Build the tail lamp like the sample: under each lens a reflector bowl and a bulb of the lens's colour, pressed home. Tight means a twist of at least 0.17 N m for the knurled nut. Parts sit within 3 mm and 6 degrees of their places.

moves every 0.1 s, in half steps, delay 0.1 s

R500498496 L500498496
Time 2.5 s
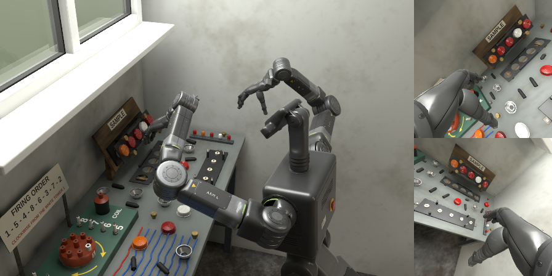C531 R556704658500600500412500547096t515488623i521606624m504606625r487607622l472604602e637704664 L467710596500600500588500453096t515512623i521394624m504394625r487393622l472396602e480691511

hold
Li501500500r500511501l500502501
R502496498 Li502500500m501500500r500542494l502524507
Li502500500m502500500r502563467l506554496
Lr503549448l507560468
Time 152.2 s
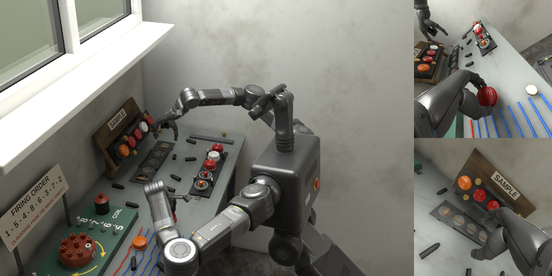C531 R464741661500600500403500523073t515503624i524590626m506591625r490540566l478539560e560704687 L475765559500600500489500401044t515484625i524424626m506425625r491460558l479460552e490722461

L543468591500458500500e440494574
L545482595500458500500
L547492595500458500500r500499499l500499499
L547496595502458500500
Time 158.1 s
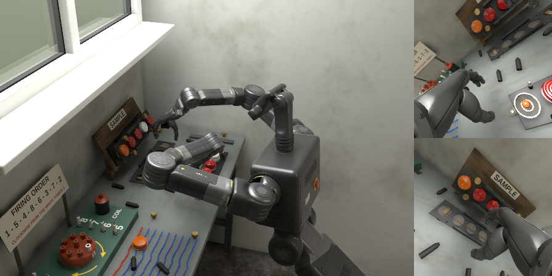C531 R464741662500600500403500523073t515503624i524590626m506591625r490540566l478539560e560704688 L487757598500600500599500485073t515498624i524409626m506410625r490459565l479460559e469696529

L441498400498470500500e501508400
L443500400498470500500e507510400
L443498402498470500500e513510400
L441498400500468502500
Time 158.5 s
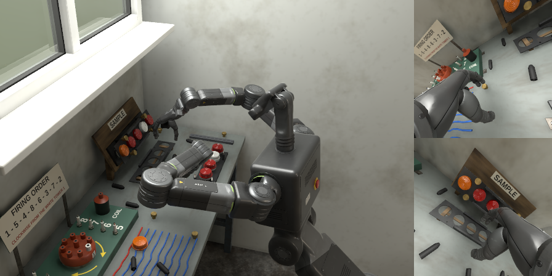C531 R464741661500600500403500523073t515503624i524590626m506591625r490540566l478539560e560704687 L475757578501600500600499506073t515498624i524409626m506410625r490460566l479461559e469698507

L441498402500470502500
L441498400500470500500
L441498400498470500500
L443500402498470500500e538514419
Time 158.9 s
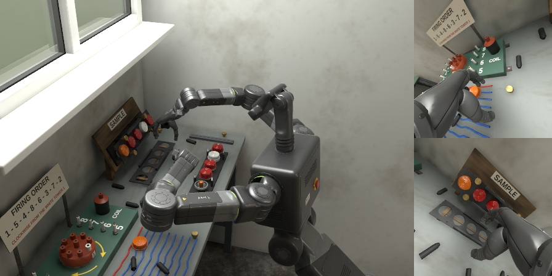C531 R464741661500600500403500523073t515503624i524590626m506591625r490540566l478539560e560704688 L463757558500600501596499527073t515498624i524409626m506410625r490460566l479461559e475702486

L447504406498470502500
L454516423500474502500
L468532443500482500500
L483534469
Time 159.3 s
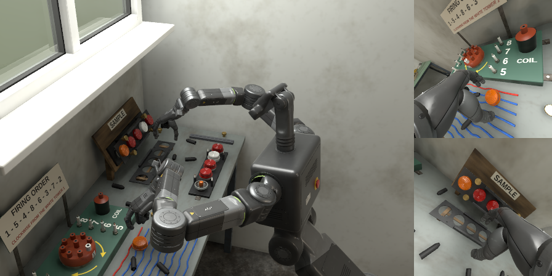C531 R464741661500600500403500523073t515503624i524590626m506591625r490540566l478539560e560704687 L452759539500600500589500546073t515498624i524409626m506410625r490460566l479461559e482706472

L496528490
L504514502
L504504502
hold
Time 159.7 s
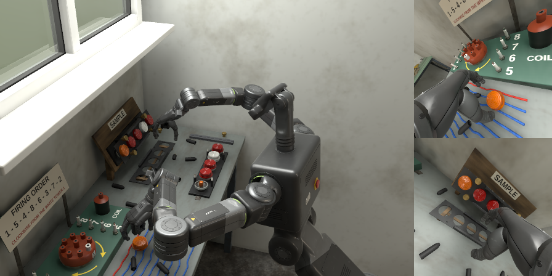C531 R464741661500600500403500523073t515503624i524590626m506591625r490540566l478539560e560704687 L449765535501600500587499549073t515498624i524409626m506410625r490460566l479461559e484709469

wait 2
L502496502
L502496504500498500500
hold
L504498504
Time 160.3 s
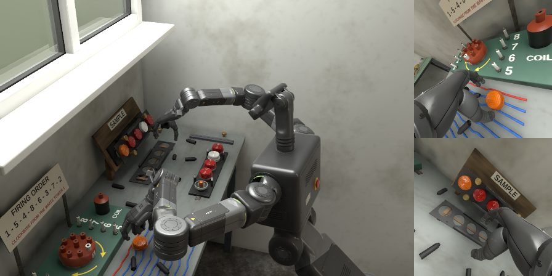C531 R464741661500600500403500523073t515503624i524590626m506591625r490540566l478539560e560704687 L449765535500600500587499549073t515498624i524409626m506410625r490460566l479461559e484709470

hold
hold
hold
L502516498t500493500i500504499m500505500
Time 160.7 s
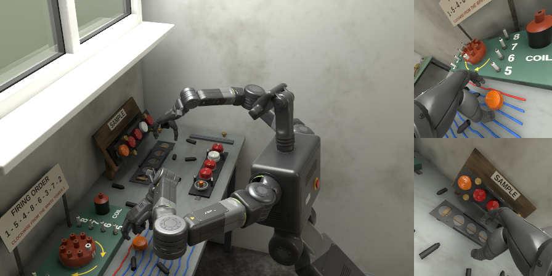C531 R464741661500600500403500523073t515503624i524590626m506591625r490540566l478539560e560704687 L449765536501600500587499550073t515498624i524409626m506410625r490460566l479461559e483709470

L502534498
L502548500498500502500t500494500i500505500m500505500
L502548500t500495500i500506500m500505500
L502538500t500495500i500506500m500505500
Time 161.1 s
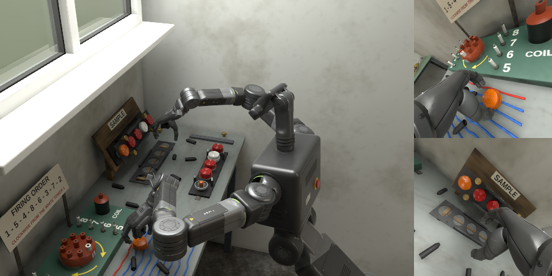C531 R464741661500600500403500523073t515503624i524590626m506591625r490540566l478539560e560704687 L449771535500600500587500550062t515491624i523414625m506415625r490460566l479461559e483711471

L502520500t500496500i500505500m500505500
L502506500t500496500i500505500m500505500
Lt500496500i500505500m500505500e498494502
Lt500496500i500505500m500505500
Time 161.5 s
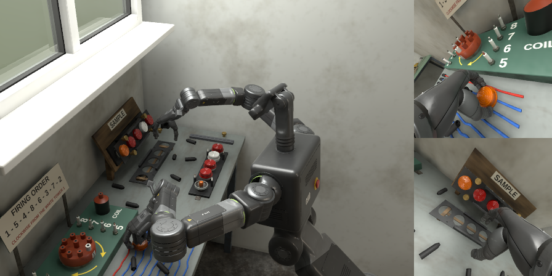C531 R464741661500600500403500523073t515503624i524590626m506591625r490540566l478539560e560704687 L449777535500600499587501550050t515486624i523421625m506421625r490460566l479461559e482713471

Lt500501500i500499500m500505500
Lt500496500i500501500m500501500
Lt501490499i500503500m500502499r500500498l500500499
Lt501484498i500506499m500504498r500500497l500500497
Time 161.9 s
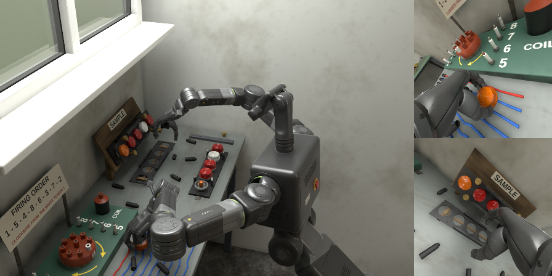C531 R464741661500600500403500523073t515503624i524590626m506591625r490540566l478539560e560704688 L449777535500600499587500550047t515486624i524423625m506424625r490460566l479461559e482712471

Li499507499m500506498
Lt501486498i499509499m500508498r500500497l501500498
Lr500500497l501499498
Li499508499l501499498
